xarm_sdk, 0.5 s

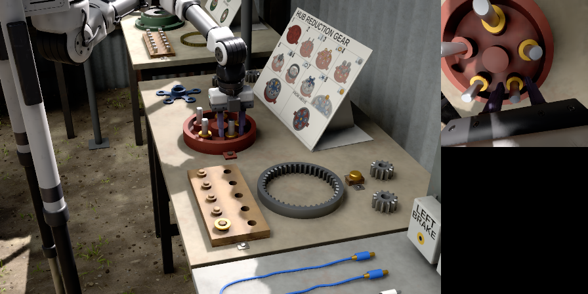R 601 -170 44, 0 0 -100, 95 -32 1, 44. Base. Camera -37 -1267 726, 42 76 -50, 87 -49 -1
arm.set_servo_cartesian([600.8, -170.1, 44.0, 179.7, 0.0, 71.6])
arm.set_gripper_position(337)
base.move(0.0, 0.0, 0.0)

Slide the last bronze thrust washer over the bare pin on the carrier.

arm.set_servo_cartesian([600.5, -170.6, 80.9, 179.7, 0.0, 71.6])
arm.set_gripper_position(313)
